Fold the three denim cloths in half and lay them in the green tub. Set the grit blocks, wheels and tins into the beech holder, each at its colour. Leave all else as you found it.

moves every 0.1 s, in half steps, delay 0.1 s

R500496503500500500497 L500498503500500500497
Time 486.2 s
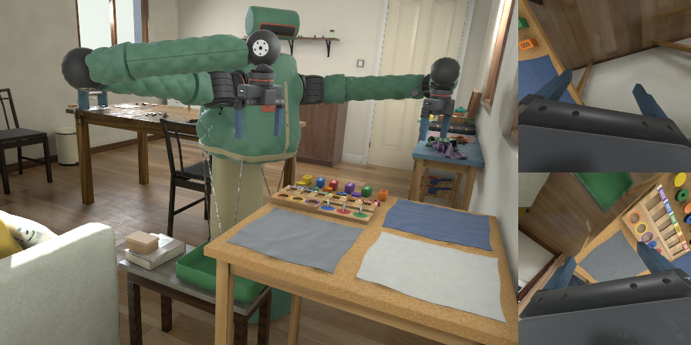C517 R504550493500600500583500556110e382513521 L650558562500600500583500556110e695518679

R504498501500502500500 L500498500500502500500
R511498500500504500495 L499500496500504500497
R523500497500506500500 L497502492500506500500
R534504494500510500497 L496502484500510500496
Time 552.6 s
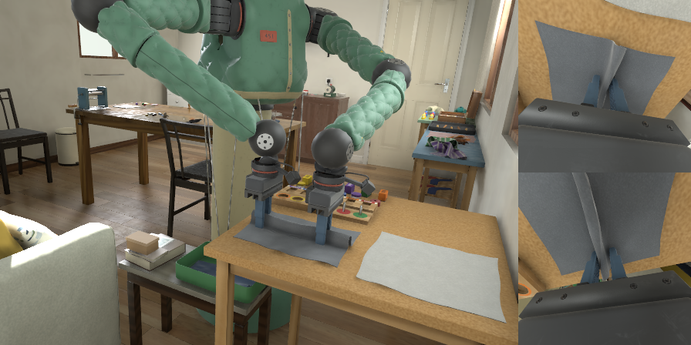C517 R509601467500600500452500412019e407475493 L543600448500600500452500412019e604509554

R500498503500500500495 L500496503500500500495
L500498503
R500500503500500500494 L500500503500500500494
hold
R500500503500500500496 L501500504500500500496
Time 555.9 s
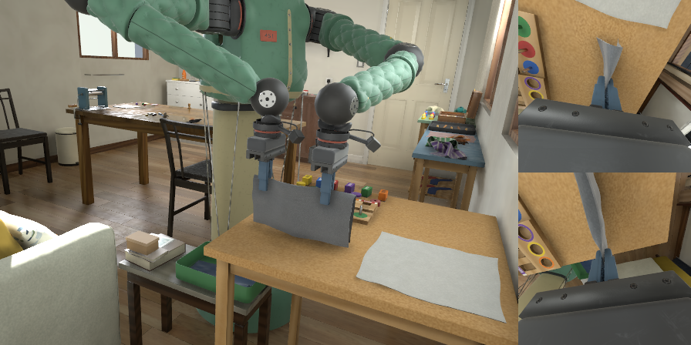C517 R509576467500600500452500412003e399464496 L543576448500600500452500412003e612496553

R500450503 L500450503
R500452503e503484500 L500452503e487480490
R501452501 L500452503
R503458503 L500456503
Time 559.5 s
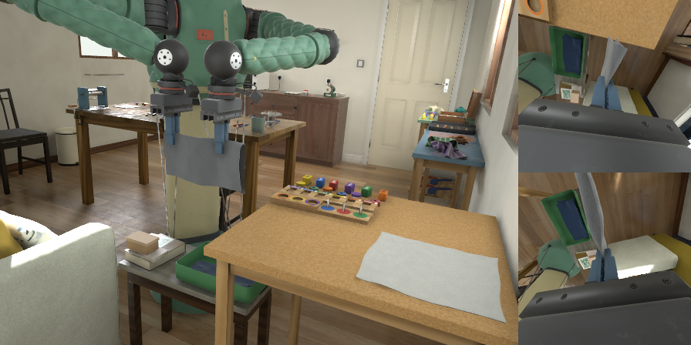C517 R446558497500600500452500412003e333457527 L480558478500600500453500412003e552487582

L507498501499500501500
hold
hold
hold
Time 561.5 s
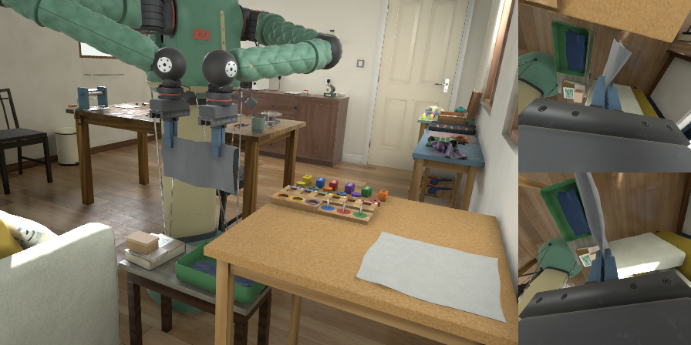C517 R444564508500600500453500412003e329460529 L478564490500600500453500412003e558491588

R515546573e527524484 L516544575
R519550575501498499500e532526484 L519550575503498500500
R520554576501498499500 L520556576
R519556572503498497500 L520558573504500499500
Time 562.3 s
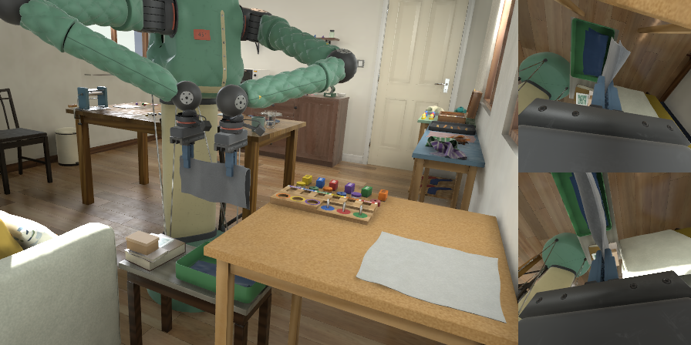C517 R452587536502600503454504411003e340472524 L486586519501600503454503411003e575503603

R529568559504500496500e552550487 L527566558506500497500
R526570559506500497500 L529570559506500497500
R527570558506500497500 L529572556506500497500
R527570555506500497500 L527572555506500497500e506532523
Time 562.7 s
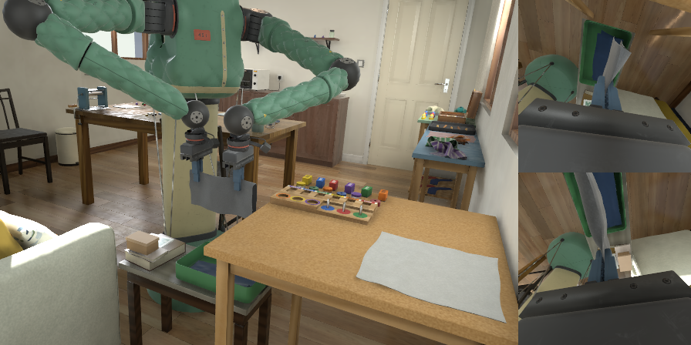C517 R457601549504600507454508412003e349482521 L492601531503600507454508411003e580510609

R527576552504500496500 L526576554504500496500
R524578549504500496500e550562501 L524576549504500496500
R521580544503500497500e548560503 L521578544504500499500
R519580541504500499500e547564507 L521580538504500499500
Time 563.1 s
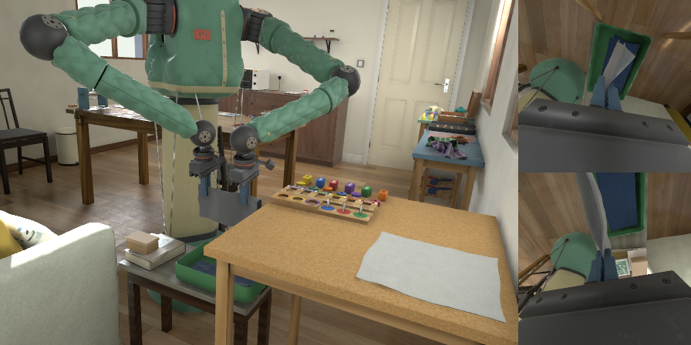C517 R463617559506599511454512412003e359494521 L497617542506599511455512412003e582516615

R519582535504500499500e542562508 L519582535504500499500
R516584532504500496500e540560511 L516584532503500497500
R513580527503500497500 L514582528503500497500
R509578523503500497500 L510578524503500497500
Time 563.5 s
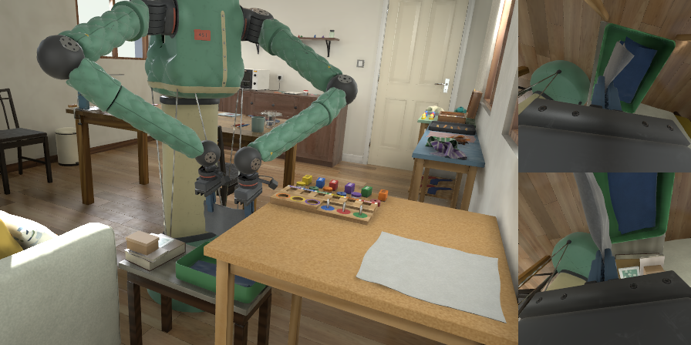C517 R467635566507599514455516412003e367507523 L501635549507599514455515412003e580525619

R507572518 L509574520504500499500
R506562514501500499500 L507562513
R507552510501500499500e528534511 L504550510501500499500
R504542507501500499500e526526508 L503540508
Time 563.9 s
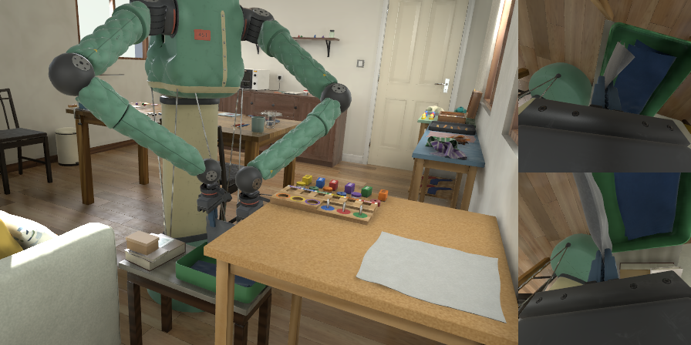C517 R468651570508598516455518413003e372518526 L503651552508598516455518412003e576533621

R503528506 L501528507
R499518507 L503516503
R500506503500500500500 L501506501500500500500
L500500503
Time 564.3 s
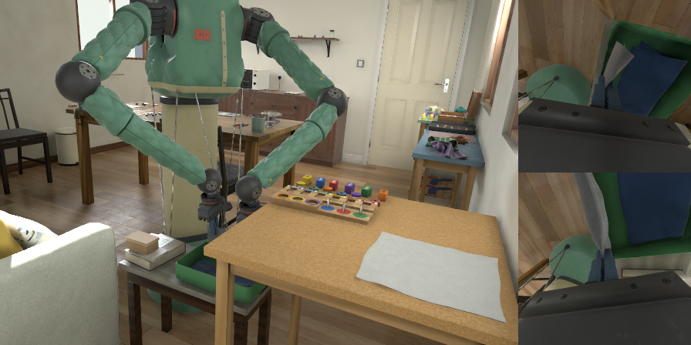C517 R469658571509598517455519413003e374522528 L503658554508598517455519413003e574536621

hold
hold
hold
hold
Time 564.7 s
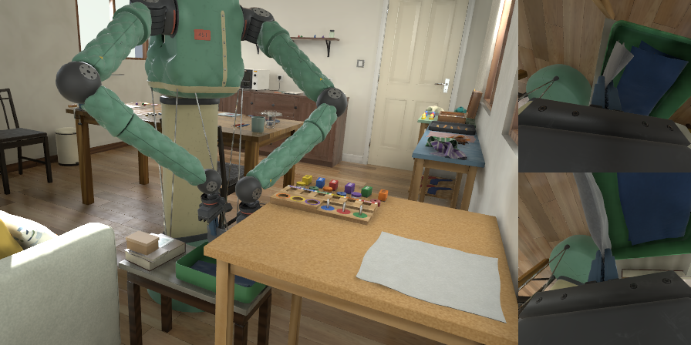C517 R469658571509598517455519413003e374522528 L503658554508598517455519413003e573537621

hold
R499496501
hold
hold
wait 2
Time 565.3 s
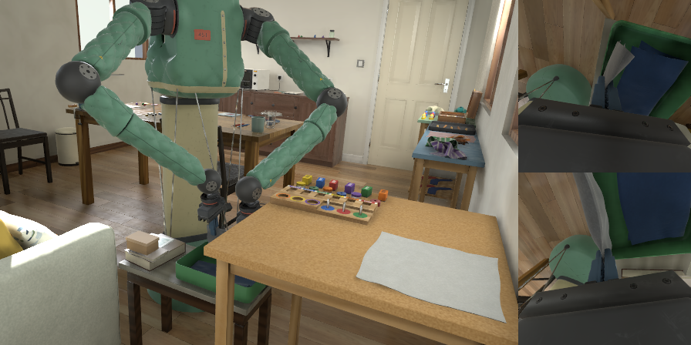C517 R469658571509598517455519413003e374522528 L503658554508598517455519413003e573537621

hold
hold
hold
hold
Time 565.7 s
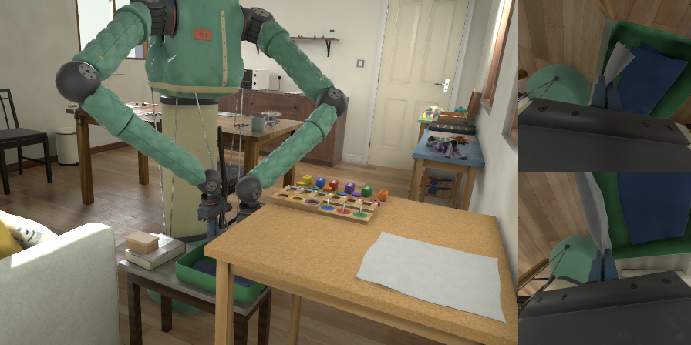C517 R469658571509598517455519413003e374522528 L503658554508598517455519413003e573537621

hold
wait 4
R500500500 L500500500
R499502499501500499500 L499502499501500499500
R497506497 L497506497e479504485
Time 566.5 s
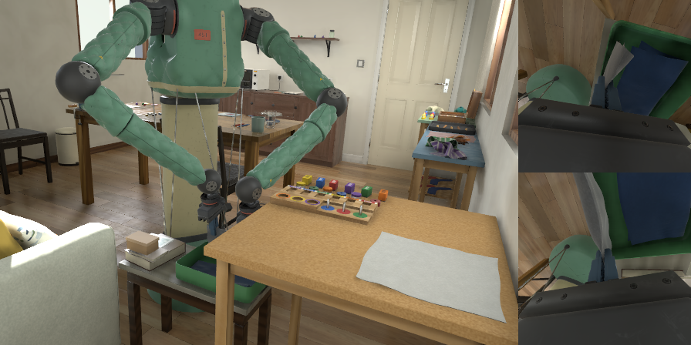C517 R469658571509598517455519413003e374522528 L503658553508598517455519413003e573537621

R496510496503500500500 L497508494503500497500
R494514492504500499500 L494512492504500499500
R494514489 L493514490504500499500
R493516487504500496500 L493516487504500499500
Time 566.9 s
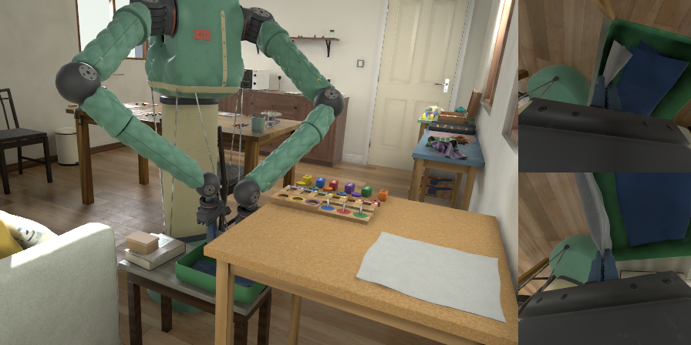C517 R468661569510598519455521413003e374523528 L502661552510598519455521413003e570537619

R493514487506500497500 L491514486504500496500
R489514483506500497500 L493514484504500496500
R491512483506500497500 L491512483506500497500
R490512482506500497500e504500499 L491510480506500497500
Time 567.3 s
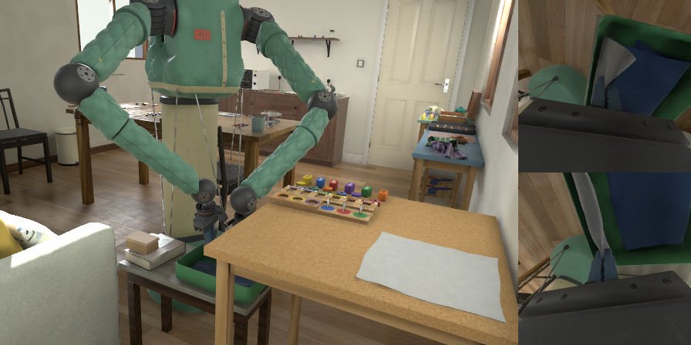C517 R466664566512597522456525414003e372523529 L501664549512597522456525414003e563540616

R490508482506500497500 L489508480506500497500
R490506482506500497500 L490506482506500497500
R489506480506500497500 L490506482506500497500
R489506480506500497500 L489506480504500496500
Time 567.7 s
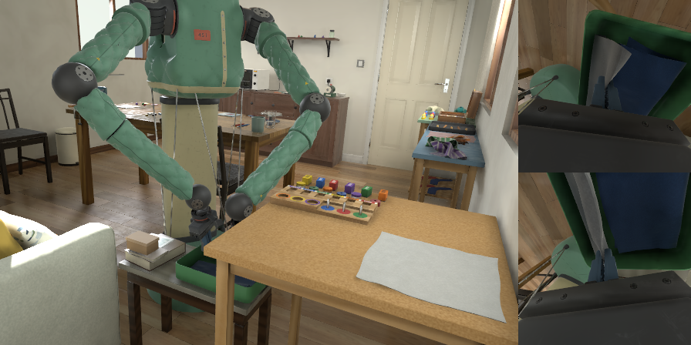C517 R464667562514595527456530415003e371523529 L498667545513595527457530415003e555542612

R489506480506500497500 L489506480504500496500
R490506482506500497500 L489506480506500497500
R490506482506500497500 L490506479506500497500
R489508480504500496500 L490506479504500496500
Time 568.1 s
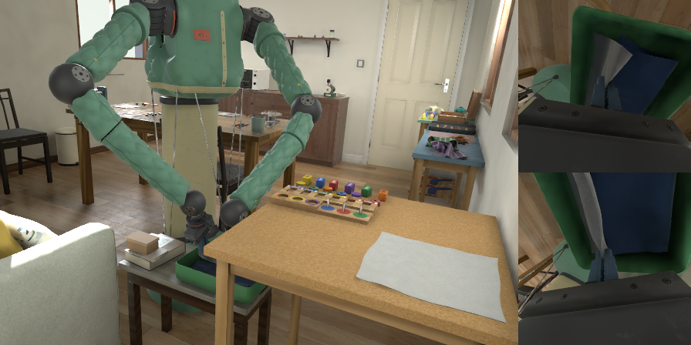C517 R462669557516594531457535417003e369523530 L496669540515594531457534416003e547544609

R489508480504500496500 L489506480504500496500
R489510483504500499500 L490508482504500499500
R490510482504500499500e503514508 L489510483504500499500
R490508482504500499500 L491510483503502497500
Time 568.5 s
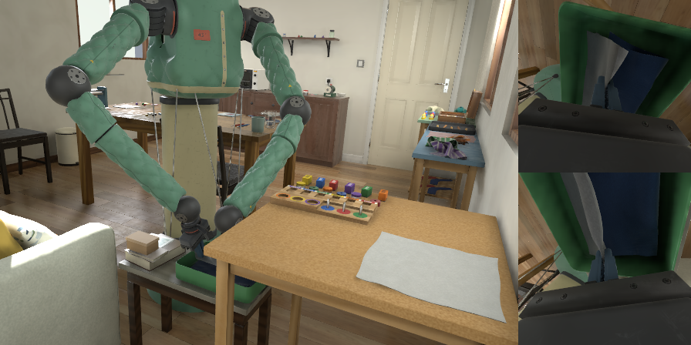C517 R459671553518592534458539418003e366525531 L494671535517592534458538418003e536545606

R491506483 L491508483503502497500
R491508486501500499500 L491506486
R493506487503500497500 L493504490501500499500
R494504492 L497502494501500499500
